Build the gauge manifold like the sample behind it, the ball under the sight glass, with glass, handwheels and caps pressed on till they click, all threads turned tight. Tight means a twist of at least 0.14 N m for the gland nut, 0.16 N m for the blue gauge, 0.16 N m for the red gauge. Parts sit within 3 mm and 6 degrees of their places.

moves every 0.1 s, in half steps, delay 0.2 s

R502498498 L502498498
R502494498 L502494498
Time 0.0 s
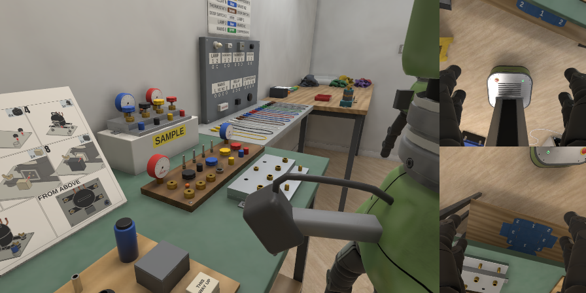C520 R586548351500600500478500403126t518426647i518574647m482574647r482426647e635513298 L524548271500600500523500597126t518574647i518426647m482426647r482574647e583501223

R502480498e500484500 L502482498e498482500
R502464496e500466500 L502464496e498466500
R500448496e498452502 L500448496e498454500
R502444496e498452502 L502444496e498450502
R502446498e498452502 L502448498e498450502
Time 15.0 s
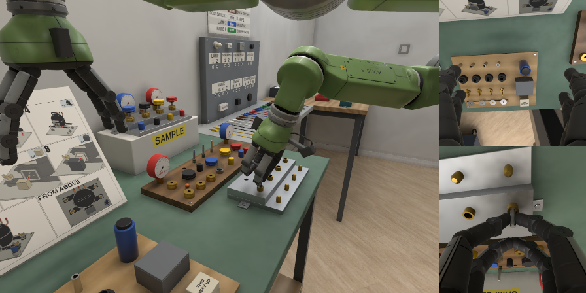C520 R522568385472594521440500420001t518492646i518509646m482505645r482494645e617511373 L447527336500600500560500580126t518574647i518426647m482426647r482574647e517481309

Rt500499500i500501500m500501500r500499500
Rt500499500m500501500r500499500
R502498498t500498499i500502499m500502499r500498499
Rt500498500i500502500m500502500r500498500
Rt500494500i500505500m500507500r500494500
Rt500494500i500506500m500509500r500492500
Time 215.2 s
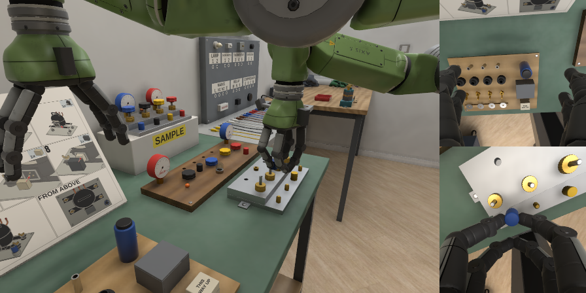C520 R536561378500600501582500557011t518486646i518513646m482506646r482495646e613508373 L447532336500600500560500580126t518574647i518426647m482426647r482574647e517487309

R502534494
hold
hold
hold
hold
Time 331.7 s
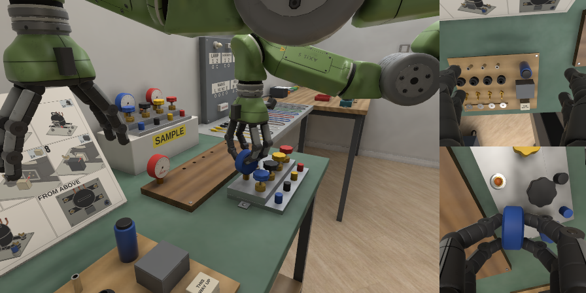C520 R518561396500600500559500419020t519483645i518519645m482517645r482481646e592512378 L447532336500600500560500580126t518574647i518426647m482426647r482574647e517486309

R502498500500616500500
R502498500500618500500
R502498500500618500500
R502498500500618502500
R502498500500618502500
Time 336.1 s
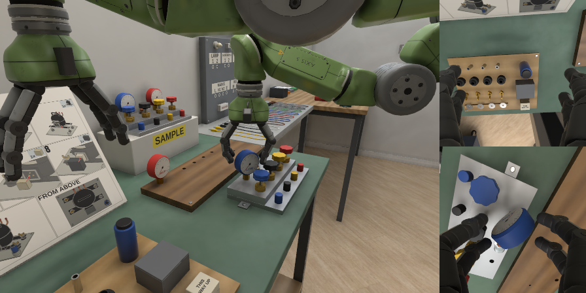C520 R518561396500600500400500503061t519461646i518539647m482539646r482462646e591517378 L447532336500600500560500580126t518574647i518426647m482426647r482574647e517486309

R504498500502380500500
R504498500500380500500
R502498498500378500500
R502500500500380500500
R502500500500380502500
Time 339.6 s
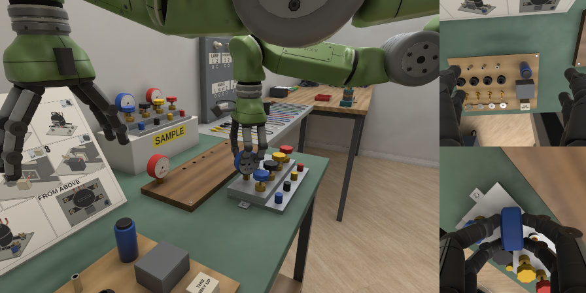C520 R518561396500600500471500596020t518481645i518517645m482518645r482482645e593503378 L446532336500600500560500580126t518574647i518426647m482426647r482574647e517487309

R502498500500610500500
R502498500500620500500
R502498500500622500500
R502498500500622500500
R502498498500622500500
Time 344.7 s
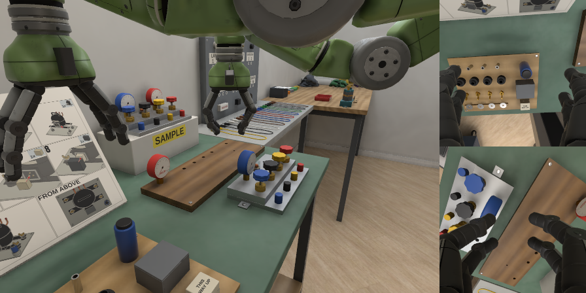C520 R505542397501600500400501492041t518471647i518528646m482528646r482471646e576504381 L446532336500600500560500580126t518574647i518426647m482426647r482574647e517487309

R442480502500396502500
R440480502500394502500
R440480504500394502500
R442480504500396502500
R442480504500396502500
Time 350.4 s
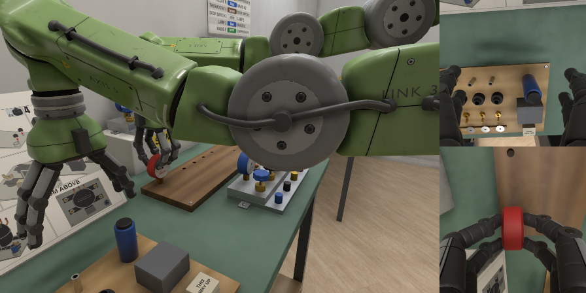C520 R462564398500600500585500447019t518482646i518518646m482518645r482482646e539495385 L446556336500600500560500580126t518574647i518426647m482426647r482574647e517512309

R506438498e500446502 L504440498e496446502
R506440500e498446502 L504440500e494446502
R506446500e498448502 L504448500e494450502
R506452500e498448504 L504454500e496454502
R504456500e498448502 L502458500e496456502
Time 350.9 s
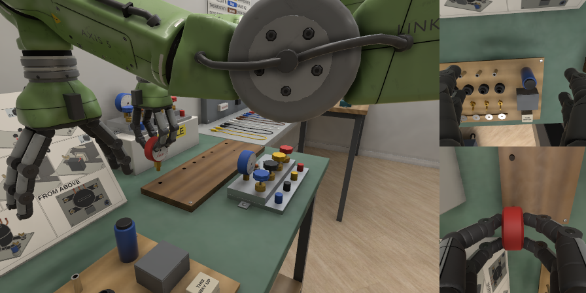C520 R462551398500600500585500447019t518482646i518518646m482518645r482482646e539483385 L446544336500600500560500580126t518574647i518426647m482426647r482574647e517500309

R504468500e496454502 L502468500e496464502
Re498472502
hold
hold
hold
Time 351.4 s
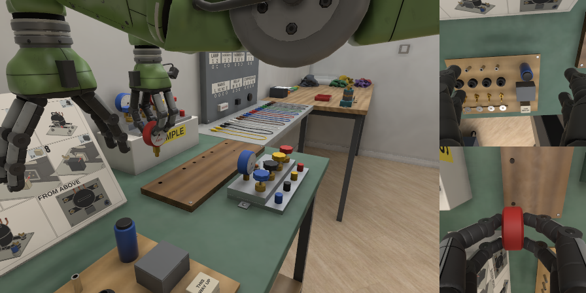C520 R462543399500600500585500447019t518482646i518518646m482518645r482482646e538473385 L446535336500600500560500580126t518574647i518426647m482426647r482574647e517490309

hold
R526490506
R549486513
R579494525
R596504530
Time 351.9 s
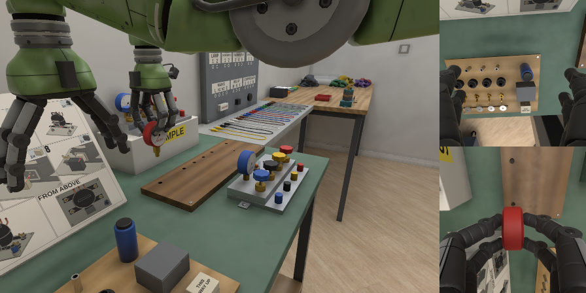C520 R463542399500600500585500447019t518482646i518518646m482518645r482482646e540474385 L446535336500600500560500580126t518574647i518426647m482426647r482574647e517490309

R610514535
R610518535
R608520535
R606520535
R606518535498498498500
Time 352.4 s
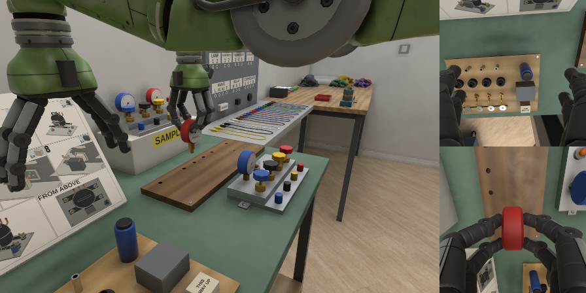C520 R486544406499600500585501447019t518482646i518518646m482518645r482482646e561492387 L447535336500600500560500580126t518574647i518426647m482426647r482574647e517490309

R608518535
R608518535
R608520535
R606520537
R600520534
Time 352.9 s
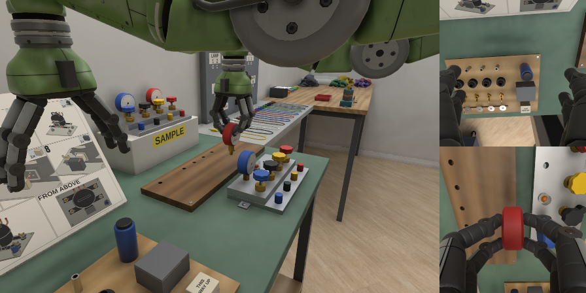C520 R512549415499600499585501447019t518482646i518518646m482518645r482482646e583501386 L446535336500600500560500580126t518574647i518426647m482426647r482574647e517490309

R582520527
R559520518
R531512510
hold
hold
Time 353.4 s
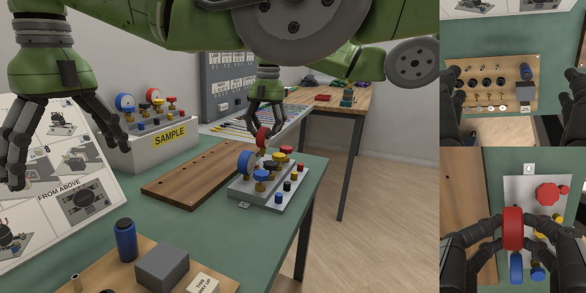C520 R534554423499600499585500447019t518482646i518518646m482518645r482482646e599505382 L447535336500600500560500580126t518574647i518426647m482426647r482574647e517490309

hold
hold
hold
R502500498
hold
hold
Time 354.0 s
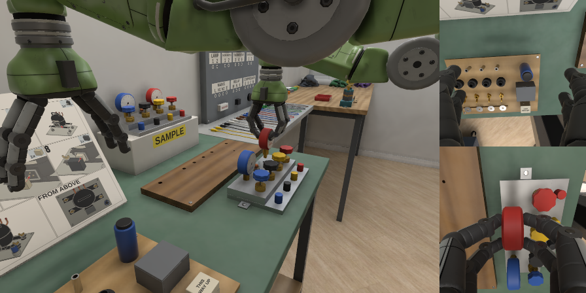C520 R535555423500600499585500447019t518482646i518518646m482518645r482482646e600506382 L446535336500600500560500580126t518574647i518426647m482426647r482574647e517490309

hold
R502506500
R502512500502500500500
R502516500
R502516498
R502512500
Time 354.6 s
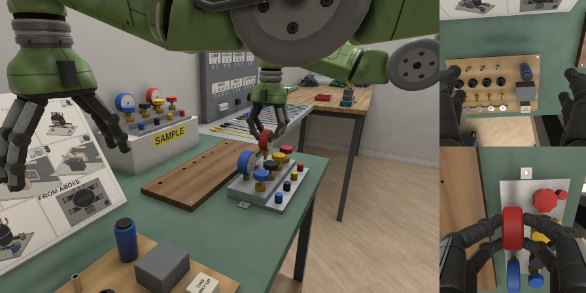C520 R535557423500600500585500448019t518482646i518518646m482518645r482482646e600506382 L446535336500600500560500580126t518574647i518426647m482426647r482574647e517490309

R502510500
hold
hold
hold
R502502498
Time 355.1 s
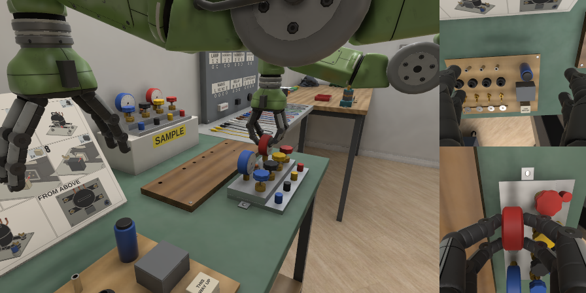C520 R535560423500600500585500447019t518482646i518518646m482518645r482482646e600508382 L446535336500600500560500580126t518574647i518426647m482426647r482574647e517490309

R502506498500504500500
R502506498500528500500
R502500498500558500500
R502500498500588500500
R502500498498608500500
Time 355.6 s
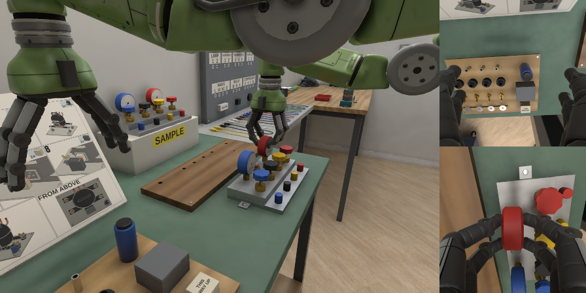C520 R535561423500600500578500437019t518482646i518518646m482518645r482482646e600508382 L446535336500600500560500580126t518574647i518426647m482426647r482574647e517490309

R502500498498620500500
R502500498500622500500
R502500498500622500500
R502500498500622502500
R502500498500622502500
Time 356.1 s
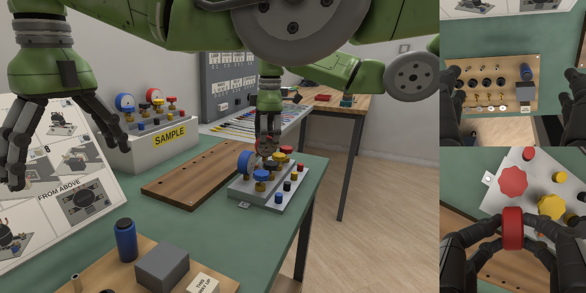C520 R535561423500600500492500400019t518482646i518518646m482518645r482482646e599512382 L447535336500600500560500580126t518574647i518426647m482426647r482574647e517490309

R502500498500622500500
R502500498500622500500
R502500498500620500500
R502500498500622502500
R502500498500622502500
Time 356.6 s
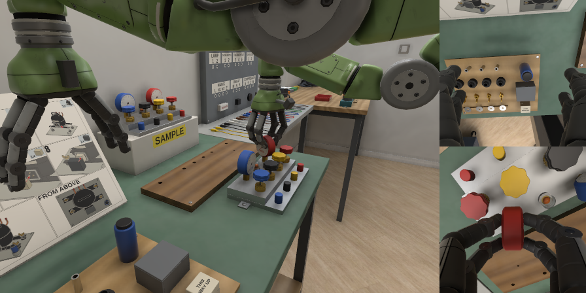C520 R535561423500600500408501460019t518482646i518518646m482518645r482482646e599515383 L446535336500600500560500580126t518574647i518426647m482426647r482574647e517490309

R502500498500622502500
R502500498500622500500
R502500498500622500500
R502500498500618500500
R502498500500602500500i500470484m500472487r500528486
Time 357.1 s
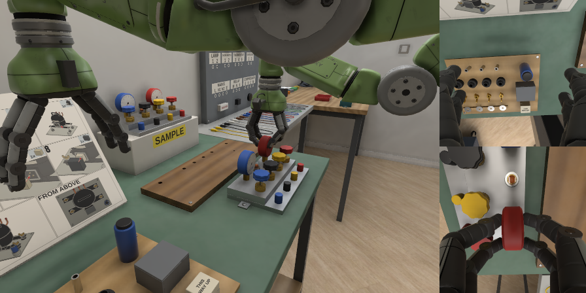C520 R535561423500600500421500561019t518482646i518518646m482518646r482482646e598519383 L447535336500600500560500580126t518574647i518426647m482426647r482574647e517490309

R502498500500580500500
R502498500500546500500
R502498498500518500500
hold
hold
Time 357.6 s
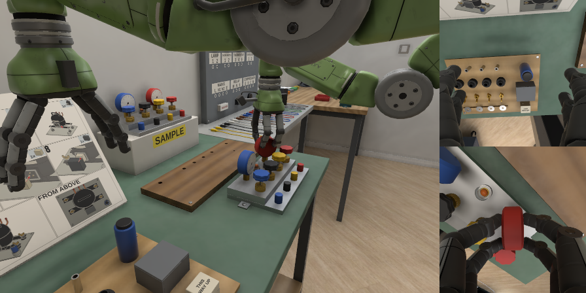C520 R535561423500600500478500598019t518482646i518518646m482518646r482482646e597520384 L446535336500600500560500580126t518574647i518426647m482426647r482574647e517490309

R502500498t500516493i500476489m500478491r500522491
Rt500505498i500492497m500492497r500508497
Rt500499500i500501500m500501500r500499500
Rt500499500m500501500r500499500
Rt500498500i500501500m500501500r500498500
R502500500t500498500i500501500m500501500r500498500
Rt500494500i500505500m500505500r500494500
Rt500489500i500512500m500512500r500489500
Rt500484500i500516500m500516500r500484500
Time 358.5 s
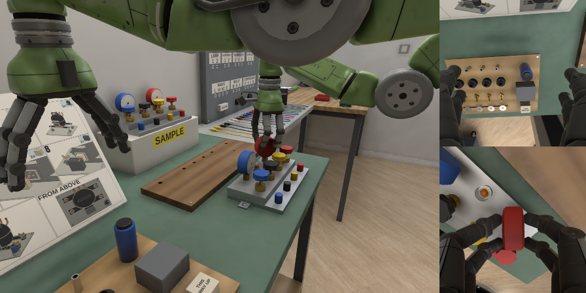C520 R535561423501600500478500598025t518480646i518521646m482521646r482480646e597520384 L446535336500600500560500580126t518574647i518426647m482426647r482574647e517490309

Ri500513500m500513500r500486500
Rt500492500
hold
R502498500500496502500
R502498500500472502500
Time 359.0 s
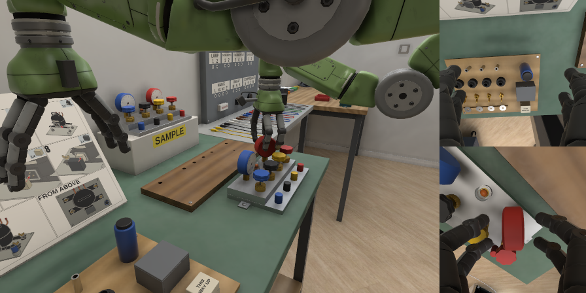C520 R535561423501600500478500598059t518462646i518537646m482537646r482462646e597520384 L447535336500600500560500580126t518574647i518426647m482426647r482574647e517490309

R502496498500442500500
R502496498502412500500
R502498498502392500500
R502500498500382500500
R504500498500380500500
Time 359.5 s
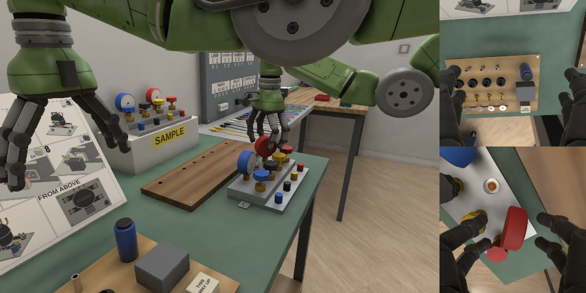C520 R535561423500600500445500583061t518461646i518538646m482538646r482461646e598520383 L446535336500600500560500580126t518574647i518426647m482426647r482574647e517490309

R504498500500380500500
R502498500500380500500
R502498500500380500500
R502500498500380500500
R502498500502380500500
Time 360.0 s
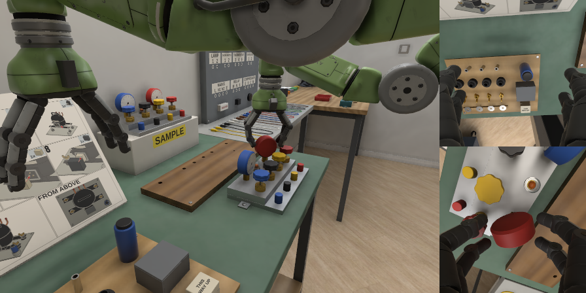C520 R535560423500600500400500493061t518461646i518538646m482538646r482461646e598517383 L447535336500600500560500580126t518574647i518426647m482426647r482574647e517490309

R502498500502380500500
R502498500500380500500
R502500498500380500500
R502498500500380500500
R502498500500380500500
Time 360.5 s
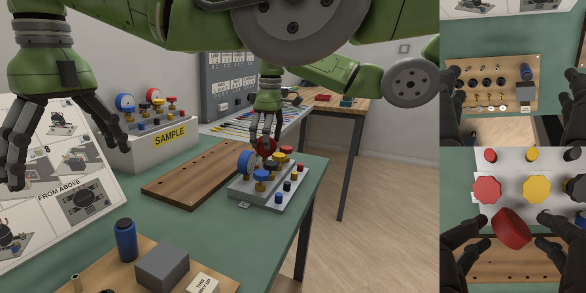C520 R535560423500600500457500410061t518461646i518538646m482538646r482461646e599514383 L447535336500600500560500580126t518574647i518426647m482426647r482574647e517490309

R502498500502380500500
R502500498502380500500
R502498500500380500500
R502498500500378500500
R502498500500378500500
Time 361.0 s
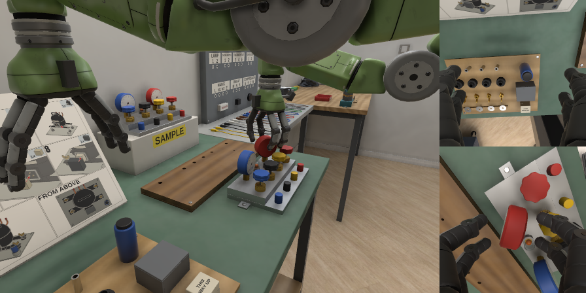C520 R535560423500600500558500418061t518461646i518538646m482538646r482461646e599511382 L446535336500600500560500580126t518574647i518426647m482426647r482574647e517490309

R502500498500380500500
R502498500500380500500
R502498498500380502500
R502498500500380502500
R502498500500380500500
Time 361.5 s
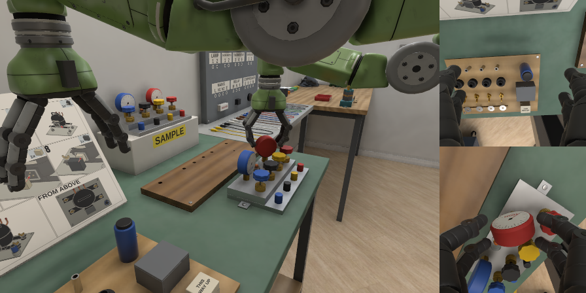C520 R535561423501600500599499511061t518461646i518538646m482538646r482461646e600507382 L447535336500600500560500580126t518574647i518426647m482426647r482574647e517490309

R502498500500380500500
R502498498500382500500
R502500498500398500500
R502498500500420502500t500503500i500497500m500497500r500503500
R502500500500454500500t500508500i500492500m500492500r500508500
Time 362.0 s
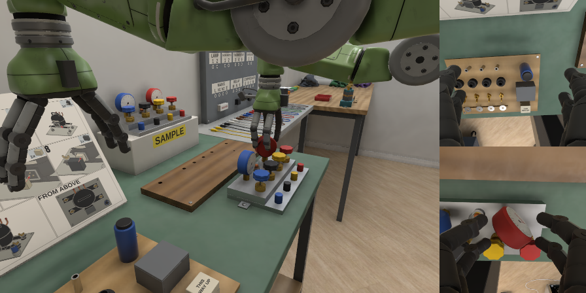C520 R535560423500600500539500592061t518461646i518538646m482538646r482461646e600503382 L447535336500600500560500580126t518574647i518426647m482426647r482574647e517490309

Rt500512500i500488500m500488500r500512500e500480498
R502500498t500511500i500488500m500488500r500512500e500484500
Rt500511500i500488500m500489500r500511500e502490500
Rt500511500i500488500m500489500r500511500
Rt500505500i500488500m500501500r500511500
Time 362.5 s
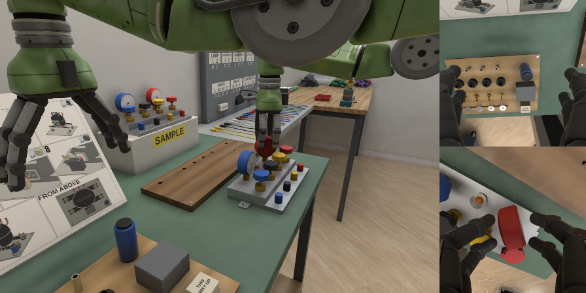C520 R535560423501600500503500600039t518472646i518528646m482528646r482472646e600500382 L447535336500600500560500580126t518574647i518426647m482426647r482574647e517490309

R502500500t500502499i500496498m500494498r500504499
Rt500510495i500486493m500482493r500513494
Rt500519492i500475487m500472488r500523488
Rt500520491i500473486m500471487r500525487
R502498498500504502500i500474487
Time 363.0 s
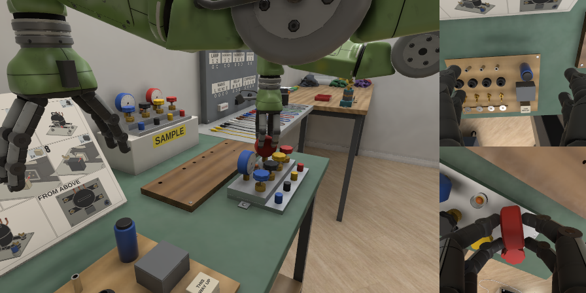C520 R535561423501600500503500600022t518479646i518517646m482521646r482483645e600500382 L446535336500600500560500580126t518574647i518426647m482426647r482574647e517490309

R502498498500528502500m500473488
R502500498500558500500
R502500498500588500500
R502500498500608500500
R502500498500618500500
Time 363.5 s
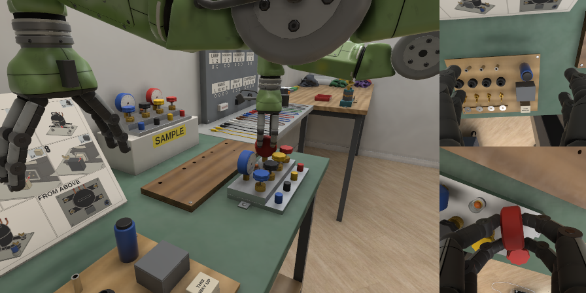C520 R535561423500600500522500598020t518481645i518517645m482520645r482484645e600501382 L447535336500600500560500580126t518574647i518426647m482426647r482574647e517490309

R502500500500620500500
R502500498500620500500
R502500498500622500500
R502500498500620500500
R502500498500620500500
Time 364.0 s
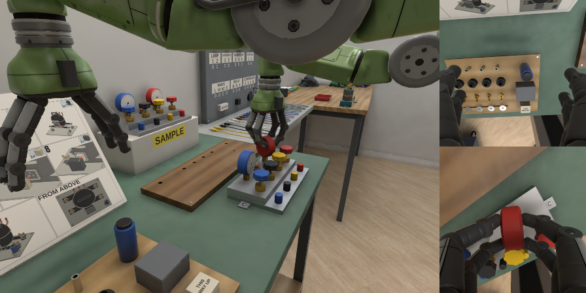C520 R535561423500600500594500534020t518481645i518517645m482520645r482484645e600505382 L447535336500600500560500580126t518574647i518426647m482426647r482574647e517490309

R502500498500620500500
R502500498500622500500
R502500498500622500500
R502500498500620500500
R502500498500620500500
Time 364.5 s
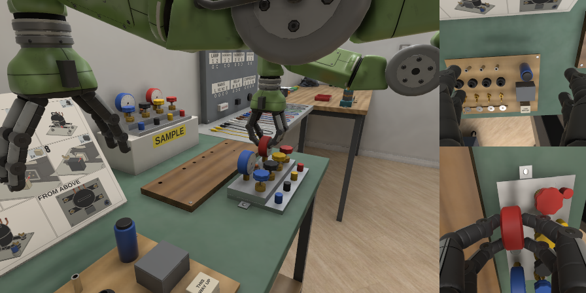C520 R535561423500600500575500434020t518481645i518517645m482520645r482484644e600509382 L447535336500600500560500580126t518574647i518426647m482426647r482574647e517490309

R502500498500620500500
R502500498500620500500
R502500498500620500500
R502500498500622500500
R502500498500622500500
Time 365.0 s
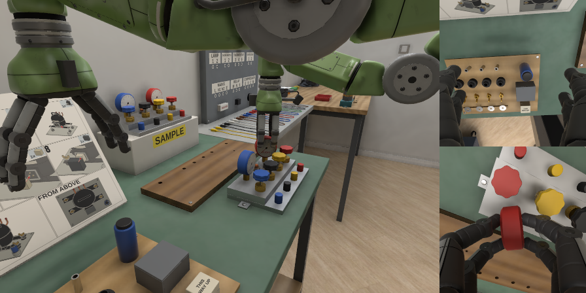C520 R535561423500600500479500402020t518481645i518517645m482520645r482484645e599513382 L447535336500600500560500580126t518574647i518426647m482426647r482574647e517490309

R502500498500620500500
R502500498500620500500
R502500498500620500500
R502500498500620500500
R502500498500620500500
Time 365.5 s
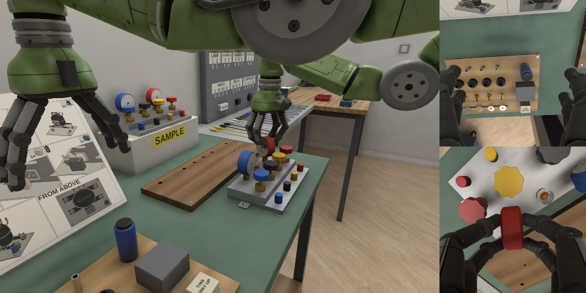C520 R535561423500600500404500471020t518481645i518517645m482520645r482484644e599516383 L447535336500600500560500580126t518574647i518426647m482426647r482574647e517490309

R502500498500622502500
R502500498500622502500
R502500498500618500500r500523489
R502500498498600500500
R502500498500578500500
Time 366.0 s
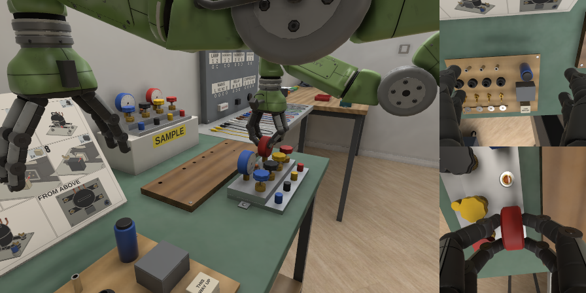C520 R535561423500600500428500570020t518481645i518517645m482520645r482484644e598519383 L447535336500600500560500580126t518574647i518426647m482426647r482574647e517490309

R502500498500546500500
R502500498500518500500
hold
hold
Rt500514494i500480491m500479491r500518492
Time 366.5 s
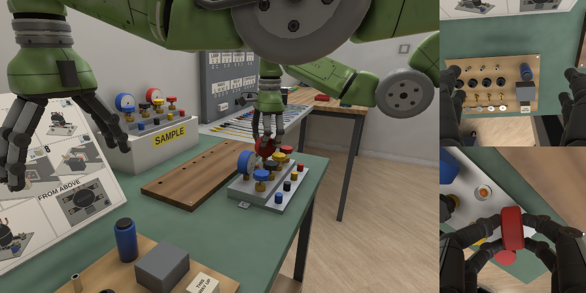C520 R535561423500600500478500598020t518481645i518517645m482520645r482484644e598520383 L447535336500600500560500580126t518574647i518426647m482426647r482574647e517490309

Rt500505498i500493498m500492498r500506498
Rt500499500i500501500m500501500r500499500
Rt500499500m500501500r500499500
Rt500498500i500501500m500501500r500499500
R502500500t500498500i500501500m500501500r500498500
Rt500494500i500507500m500505500r500492500
Rt500488501i500516500m500513500r500486501
Rt500485502i500518501m500515501r500482502
Rt500489501
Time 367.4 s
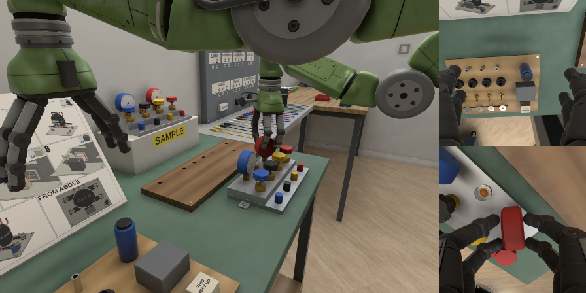C520 R535561423500600500478500598032t518475645i518523645m482525646r482478645e598520383 L446535336500600500560500580126t518574647i518426647m482426647r482574647e517490309

hold
hold
R502498500500496500500
R502496500500474500500r500499500
R502496498500444500500
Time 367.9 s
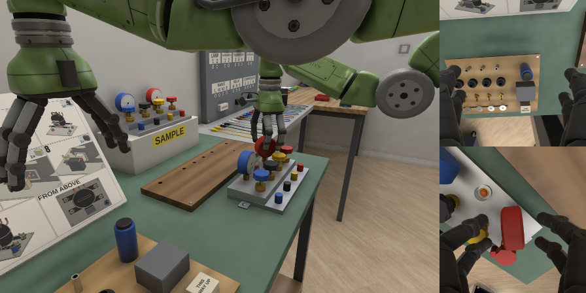C520 R535561423500600500478500597061t518461646i518539646m482538647r482462647e598520383 L447535336500600500560500580126t518574647i518426647m482426647r482574647e517490309

R502498498500414500500
R502498500500392500500
R502498500500384500500
R502498500500382500500
R502500498500382500500
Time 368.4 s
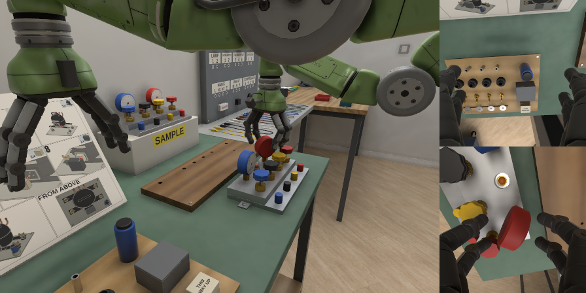C520 R535561423500600500423500564061t518461646i518539646m482539647r482462647e598519383 L447535336500600500560500580126t518574647i518426647m482426647r482574647e517490309

R502498498500380500500
R502498498500382500500
R502498500500382500500
R502500500500382500500
R502500500500382500500
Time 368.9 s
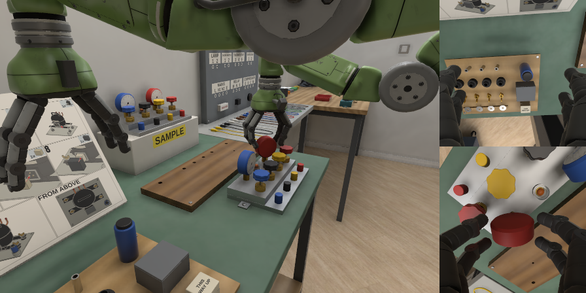C520 R535561423500600500406500465061t518461646i518539646m482539647r482462647e598517383 L446535336500600500560500580126t518574647i518426647m482426647r482574647e517490309

R502498498500380500500
R502498498500380500500
R502498500500382500500
R502498500500386500500
R504498500500402500500
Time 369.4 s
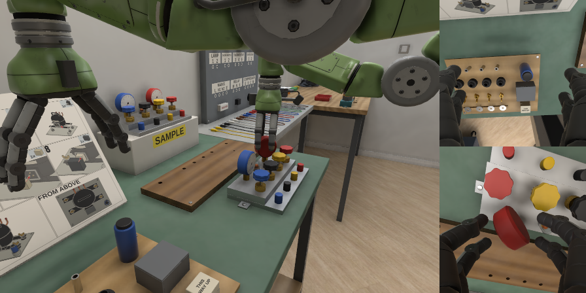C520 R535561423500600500484500401061t518461646i518539646m482539647r482462647e599514383 L446535336500600500560500580126t518574647i518426647m482426647r482574647e517490309

R502500498500422500500t500503500i500497500m500497500r500503500
R502500498500454502500t500508500i500492500m500492500r500508500
R502500500t500512500i500488500m500488500r500512500
R502500500t500512500i500488500m500488500r500512500
Rt500512500i500488500m500488500r500513500
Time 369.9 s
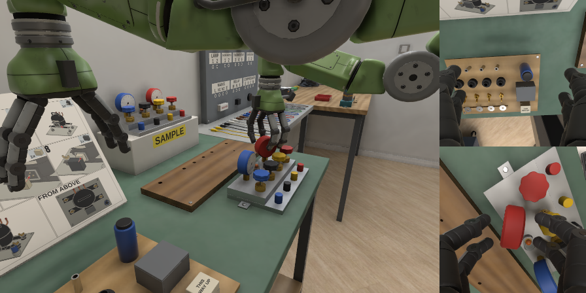C520 R535561423500600499549500413051t518467647i518534646m482534647r482466647e599512382 L446535336500600500560500580126t518574647i518426647m482426647r482574647e517490309

Rt500512500i500488500m500488500r500513500
Rt500510500i500488500m500488500r500502500
Rt500502499i500494498m500495498r500508497
Rt500509495i500483492m500486493r500520491
Rt500518490i500472485m500476486r500531485
